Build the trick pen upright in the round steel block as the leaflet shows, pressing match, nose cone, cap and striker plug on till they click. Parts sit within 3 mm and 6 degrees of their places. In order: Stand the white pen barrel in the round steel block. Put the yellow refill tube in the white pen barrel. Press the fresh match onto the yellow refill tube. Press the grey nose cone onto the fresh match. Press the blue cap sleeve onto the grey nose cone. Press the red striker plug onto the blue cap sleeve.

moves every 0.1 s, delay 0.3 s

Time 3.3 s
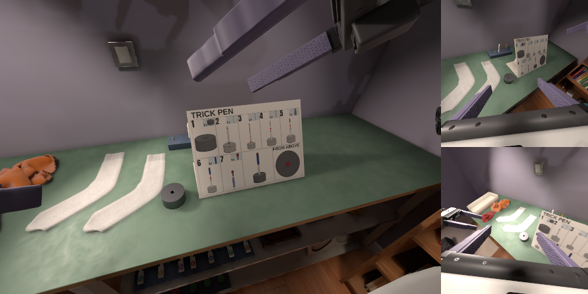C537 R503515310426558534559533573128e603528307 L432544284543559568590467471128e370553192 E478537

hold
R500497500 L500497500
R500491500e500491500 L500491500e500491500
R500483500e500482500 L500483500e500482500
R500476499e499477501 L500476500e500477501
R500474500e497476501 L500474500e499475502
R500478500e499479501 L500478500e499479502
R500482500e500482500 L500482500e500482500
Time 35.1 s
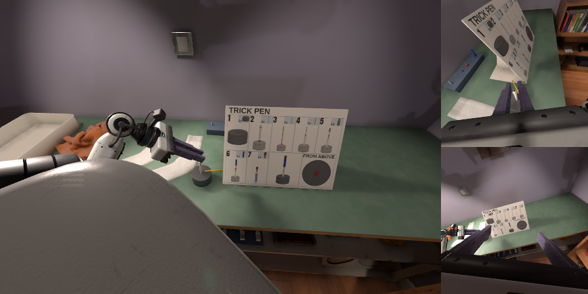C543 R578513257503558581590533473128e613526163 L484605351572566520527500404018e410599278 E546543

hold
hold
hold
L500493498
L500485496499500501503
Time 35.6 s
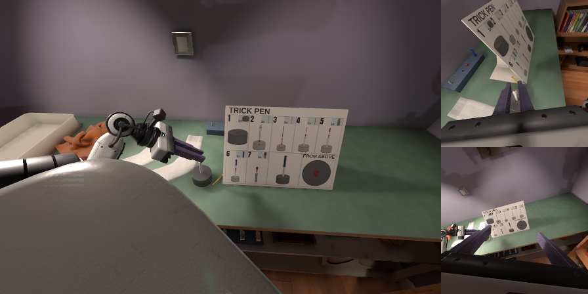C543 R578513257503558581590533473128e613526163 L484605351572566520527500404018e410599278 E546543

L502483495499500504500
L504485495499501507507
L507493496497502511500
L510502497496503515505
L510506497496503517500
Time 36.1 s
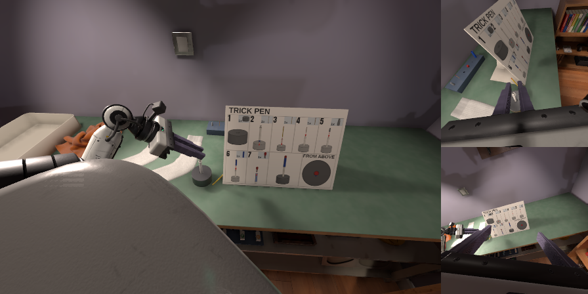C543 R578513257503558581590533473128e613526163 L485599349570569520527501404023e409597282 E546543

L509506497496503517505
L509506497496503517500
L510506497496503517505
L509505497497503516500
L508505498497503515504e513458540
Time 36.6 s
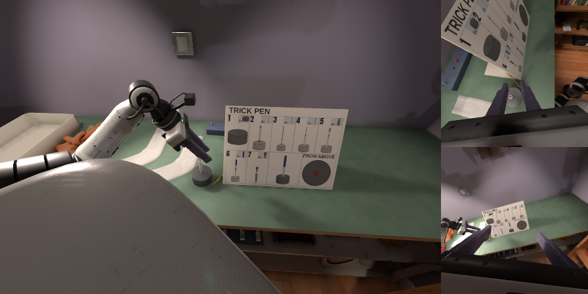C543 R578513257503558581590533473128e613526163 L490600347547588511521501402035e405584304 E546543

L507509498496502515500e522473534
L507514499496502514500e531495525
L507523500497504513500e530505517
L507531501498505511500e523504512
L505530501499504508500e515501508
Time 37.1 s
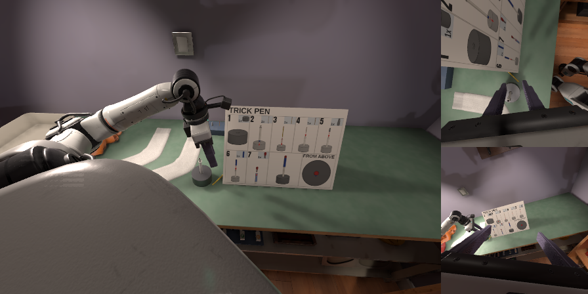C543 R578513257503558581590533473128e613526163 L494604346517598504517501401044e412564328 E546543

L503523501500502505500e509500505
L501512501500501503500e504499503
L500504500
hold
hold
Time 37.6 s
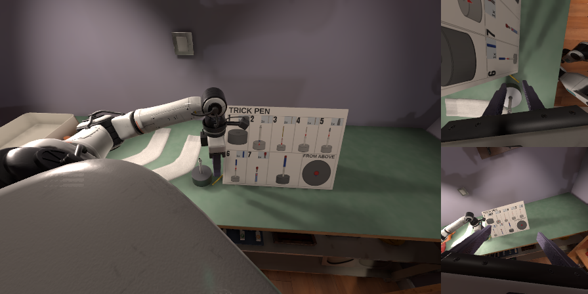C543 R578513257503558581590533473128e613526163 L497618347500600500511500401044e424565334 E546543

L500509500
L500518500
L501524500
L501525501
L500523500
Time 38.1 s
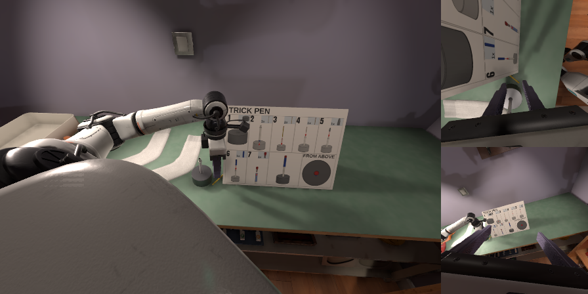C543 R578513257503558581590533473128e613526163 L497621347500600500511500401044e424565334 E546543

L500519500
L500515501
L500512500
L500508499
L500505499500499500500
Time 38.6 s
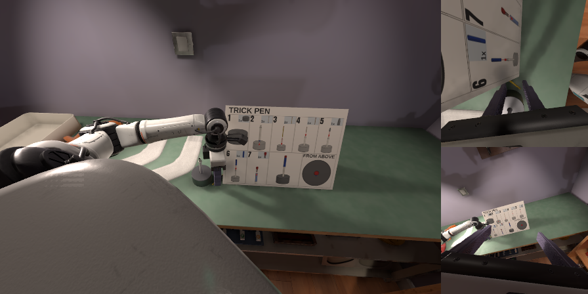C543 R578513257503558581590533473128e613526163 L497633347500600500511500401044e424569332 E546543

L500502499500498499500
L501501499500498499500
L501500499500498500500
L500500498500497500500
L500501498500497500500
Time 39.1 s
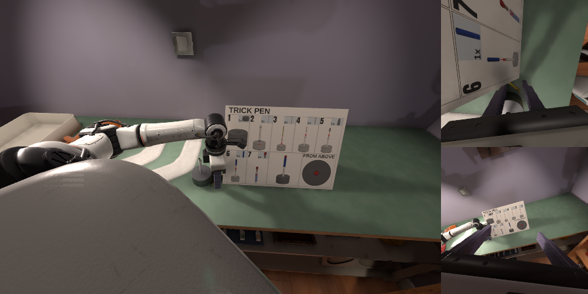C543 R578513257503558581590533473128e613526163 L497636347500600500513500401044e423570331 E546543

L500501498500498500500
L500502499
L500503499500499500500
hold
hold
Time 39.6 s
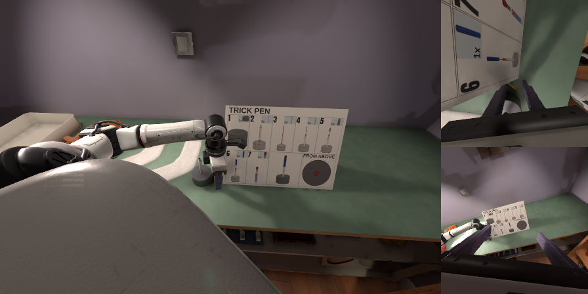C543 R578513257503558581590533473128e613526163 L497637346500600500517500401044e423570331 E546543

L500503499500500500497
hold
hold
L500503500500500500496
L500503500
L500503500500500500497
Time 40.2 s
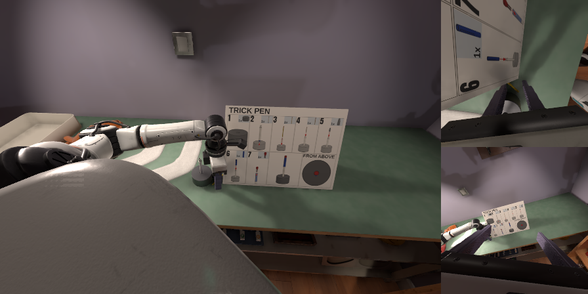C543 R578513257503558581590533473128e613526163 L497637346500600500518500402043e423570331 E546543

hold
L500503500500500500497
hold
L500503500500500500497
hold
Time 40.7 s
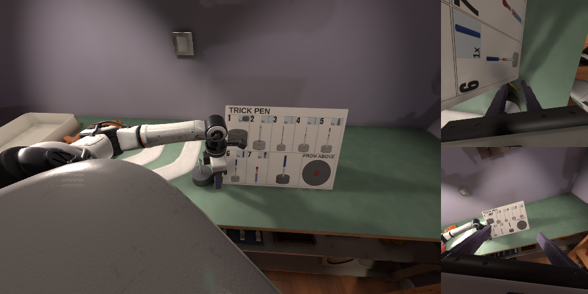C543 R578513257503558581590533473128e613526164 L497637346500600500518500402034e423570331 E546543

L500503500500500500497
hold
L500503501500500500497
hold
L500503500500500500497
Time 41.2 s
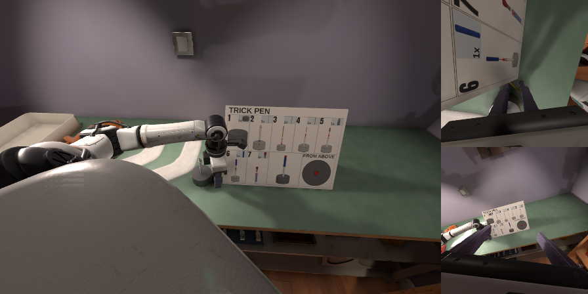C543 R578513257503558581590533473128e613526164 L497637346500600500518500402028e423571331 E546543

hold
L500503500500500500497
hold
L500503500500500500497
hold
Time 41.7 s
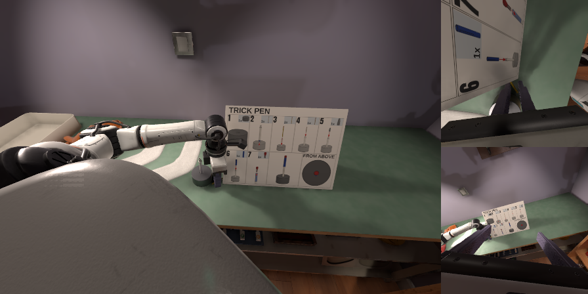C543 R578513257503558581590533473128e613526163 L497637346500600500518500402019e423571331 E546543

L500503500500500500497
hold
L500503501500500500497
hold
L500503501500500500497
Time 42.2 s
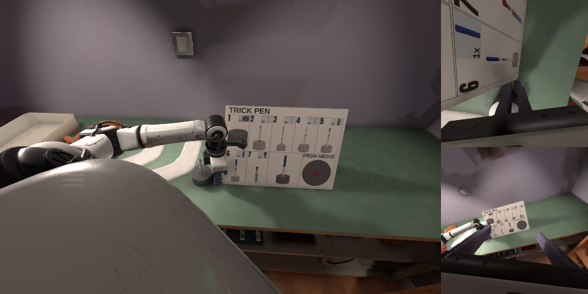C543 R578513257503558581590533473128e613526164 L497637346500600500518500402013e423571331 E546543

hold
hold
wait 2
L499501500500499500497
L499498500500498500500
L499498499500495500500
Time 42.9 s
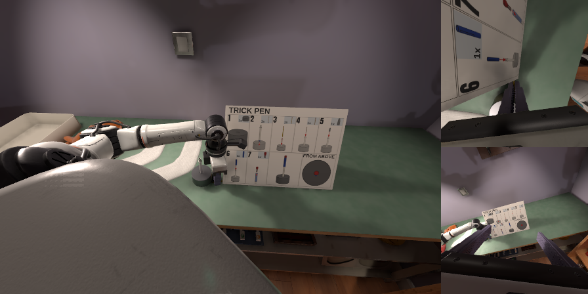C543 R578513257503558581590533473128e613526164 L497637346500600500518500402005e423571331 E546543

L500498499500492500504
L500499499500491500500
L499499499500491500500
L499500499500491500500
L499500500500491500500
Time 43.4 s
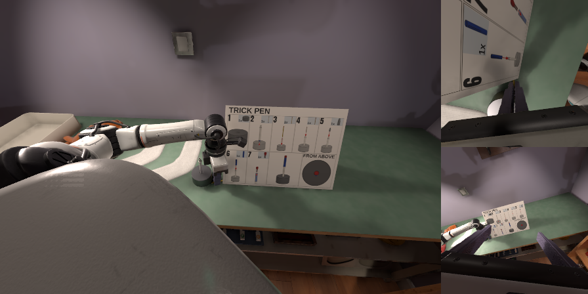C543 R578512257503558581590533473128e613526163 L497636345500600500527500404004e423570331 E546543

L499499499500491500500
L499499498500490500500
L498500498500490500500
L498500497500491500500
L498499497500491500500
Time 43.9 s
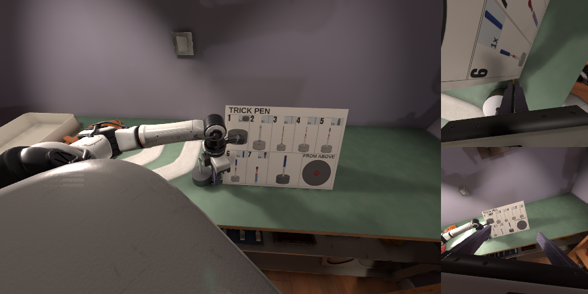C543 R578513257503558581590533473128e613526163 L496636345500600500544500410004e422571331 E546543

L498499498500491500500
L498500498500491500500
L497500496500491500500
L493499492500493500500
L489498488500495500500
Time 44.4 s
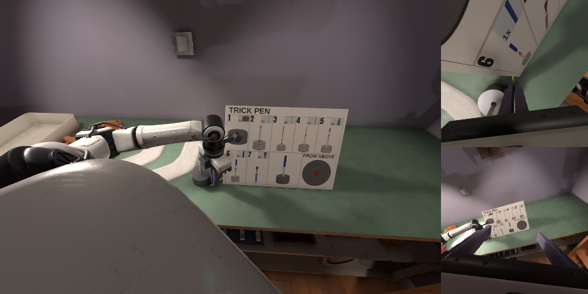C543 R578513257503558581590533473128e613526163 L495635343500600500559500419004e421571330 E546543

L483498482500496500500
L478497477500496501500e477482494
L476497475499496501500
L478498477499498500500
L485499483499506500500
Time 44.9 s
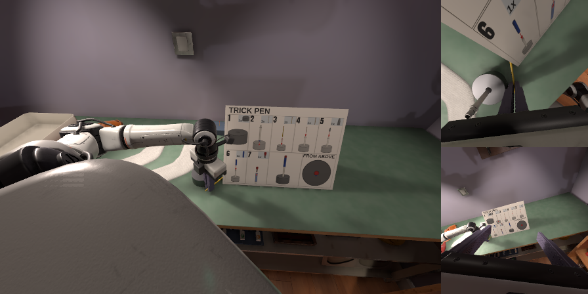C543 R578513257503558581590533473128e613526163 L489635337500600501568500427004e415567329 E546543

L492499490499514500500
L495500495500518500500
L497500497500518500500
L497500497500518500500
L497500497500519500500
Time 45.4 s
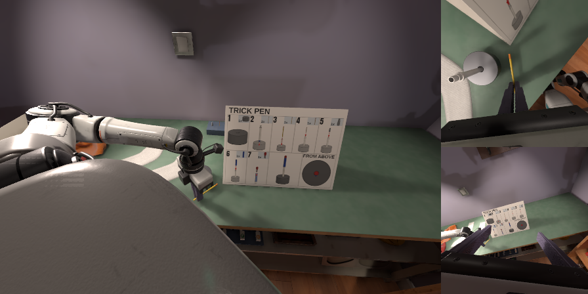C543 R578513257503558581590533473128e613526163 L480634327500600500560500420004e406554327 E546543

L498500497500519500500
L498500497500518500500
L497500497500517500500
L498501497500515500500
L499504498500511500500
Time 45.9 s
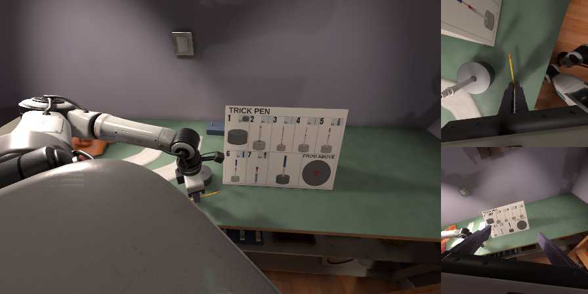C543 R578513257503558581590533473128e613526163 L479634326500600500528500404004e406550328 E546543

L499507499500507500500
L500506500500504500500
hold
hold
hold
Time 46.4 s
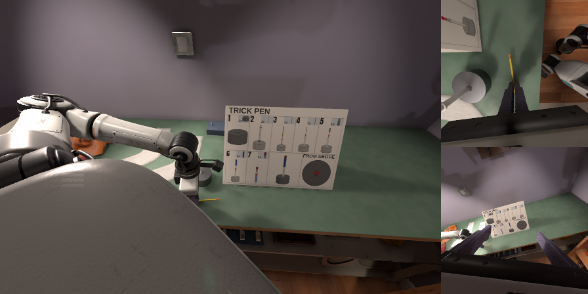C543 R578513257503558581590533473128e613526163 L478636325500600500506500400004e405549328 E546543

L500501500
L500502500500500501510
L500502500499500501508
hold
hold
hold
